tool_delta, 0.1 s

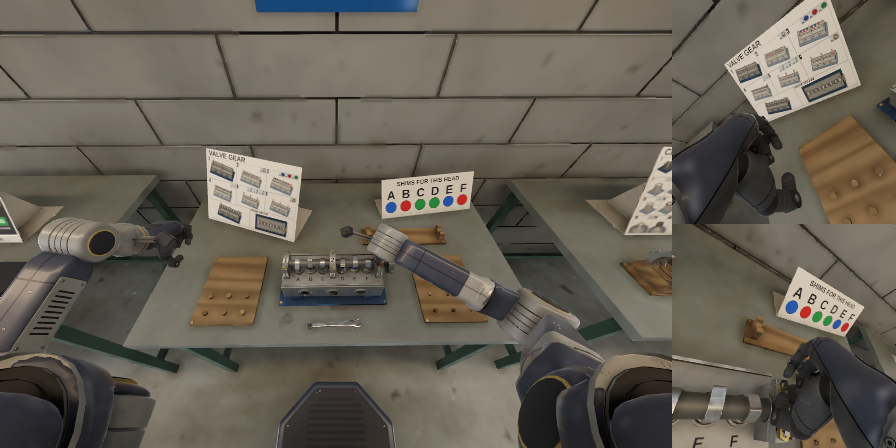R 138 599 398, 0 100 0, 36 0 93, 10, tips 16 29 107, 18 65 108, 7 44 65, -10 40 58, -22 41 53. L -401 500 336, 0 100 0, 1 0 -100, 20, tips 17 -22 106, 17 -72 108, 6 -43 74, -10 -40 66, -22 -39 60. Base. Head 0 49. Camera 743, 0 75 66, 100 0 0

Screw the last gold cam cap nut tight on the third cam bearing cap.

R501500500500500500501t501499500i500501500m500501506r500500504l501499505 L500500500500500500501t500500500i500499500m500500500r500500500l500500500 B500500500
